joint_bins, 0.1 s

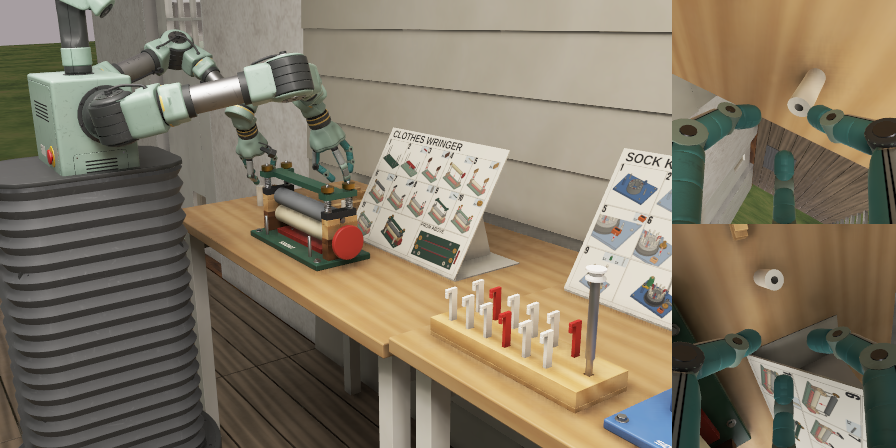R joints 104 30 -111 93 -122 76 -92, 627 -158 149, 39 0 -92, 67 -69 29, 43, tips 0 -30 147, 26 15 147, -26 15 147. L joints 111 21 -132 105 -127 82 -74, 556 200 99, 33 33 -88, -63 -62 -47, 43, tips 0 30 146, 26 -15 147, -25 -14 147. Torso joints 317. Base. Camera -364 -1761 566, 50 82 -28, 85 -52 -3

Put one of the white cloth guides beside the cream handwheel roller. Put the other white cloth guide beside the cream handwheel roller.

125 121 123 122 126 120 105 77 128 128 128 128 128 128 128 128 128 128 128 128 128 128 128 128 77 128 128 128 128 128 128 128 128 128 128 128 128 128
